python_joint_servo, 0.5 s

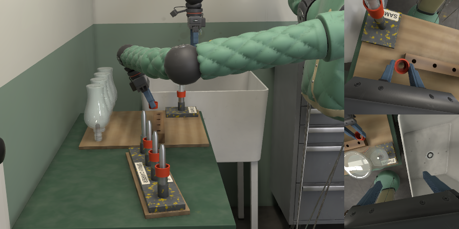R joints -8 114 7 132 -73 73 -137, 525 -438 281, 0 0 -100, 0 -100 0, 110. L joints 80 0 -91 72 -76 94 -108, 704 -269 81, -42 1 -91, 1 100 0, 36. Torso joints 645. Base. Camera 706 1568 553, -4 -96 -27, -100 5 -1
right.servo_j([-0.145, 1.995, 0.126, 2.309, -1.278, 1.268, -2.391])
right.gripper.move(0.110)
left.servo_j([1.391, -0.008, -1.584, 1.259, -1.334, 1.634, -1.882])
left.gripper.move(0.036)
torso.move(0.645)
base.move(0.000, 0.000, 0.000)

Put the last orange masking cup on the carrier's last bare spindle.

right.servo_j([-0.141, 1.992, 0.123, 2.307, -1.278, 1.270, -2.394])
left.servo_j([1.435, 0.191, -1.550, 1.450, -1.293, 1.685, -1.878])
left.gripper.move(0.033)
